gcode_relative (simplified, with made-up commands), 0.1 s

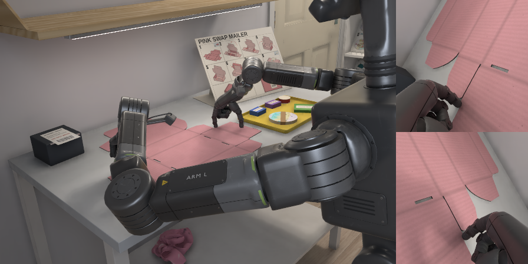R 651 -228 19, -1 -16 -99, 90 43 -8, 54, tips 15 -1 124, 16 94 126, 6 44 74, -10 40 67, -22 39 60. L 648 201 19, -1 16 -99, -91 41 8, 55, tips 15 1 125, 16 -94 125, 6 -44 74, -9 -40 66, -21 -39 60. Base. Camera -206 748 549, 66 -64 -39, -71 -71 -5

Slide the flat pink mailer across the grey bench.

T1 G91 G1 X-13.1 Y-0.7 Z0.9 A0.0 B0.2 C-0.1 S53.0
T1 M100 (index) 0.4 -1.5 -0.3
T2 G91 G1 X-11.3 Y-0.4 Z2.1 A0.0 B0.0 C0.0 S54.5
